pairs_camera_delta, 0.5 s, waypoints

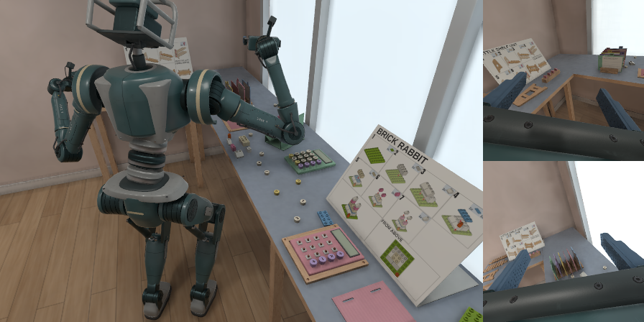R 73 -483 1242, -8 -48 87, 100 2 10, 110. L -670 -398 1488, 62 -39 68, 72 62 -31, 110. Base. Camera 715, -3 -84 -55

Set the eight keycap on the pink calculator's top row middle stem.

R: position x=+0 y=+0 z=-1 rotation rx=+0.1 ry=+0.0 rz=+0.0 | L: position x=+0 y=+0 z=-1 rotation rx=+0.1 ry=+0.0 rz=+0.0 | base forward=+30 left=+12 turn_left=+0.3
